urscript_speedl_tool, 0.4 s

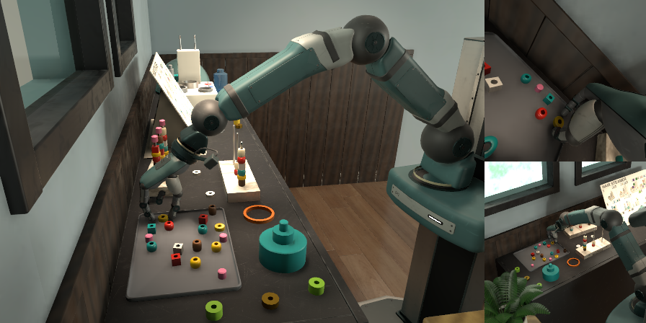R -175 435 736, 0 100 0, -98 0 -20, 15, tips 15 26 124, 16 68 125, 6 43 74. Base. Camera 454, 0 39 92, 100 0 0

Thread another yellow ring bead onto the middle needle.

speedl(in_tool([-0.001, 0.000, 0.001, 0.00, 0.00, 0.00]), a=5)
rq_move(235)
set_thumb([0.000, 0.009, 0.000])
set_index([0.000, -0.018, 0.001])
set_middle([0.000, 0.000, 0.000])
set_base([0.000, 0.000, 0.000])
